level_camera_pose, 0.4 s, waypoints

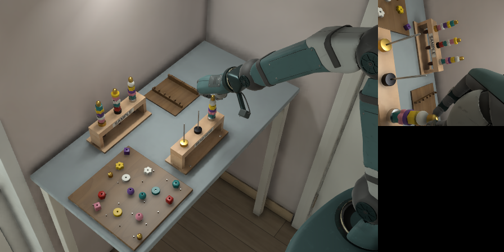R 82 922 949, 13 86 49, -97 0 25, 2, tips 16 34 124, 16 59 126, 6 44 67. Base. Camera 1090, 1 74 67, 100 -2 0
R520730487513586549403500525002t500500500i500500500m500500500 B500500500

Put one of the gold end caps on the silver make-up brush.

R520730487513586549403500525009t500496500i500504500m500500501
